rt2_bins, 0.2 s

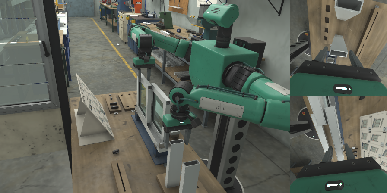R 459 -87 1120, 0 -1 -100, 100 0 0, 40. L 474 396 1048, 0 0 -100, 100 0 0, 72. Base. Camera 800 1012 1577, -27 -86 -44, -96 29 2

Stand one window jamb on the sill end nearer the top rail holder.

0 128 128 128 128 128 128 162 128 128 113 128 128 128 88 128 128 128
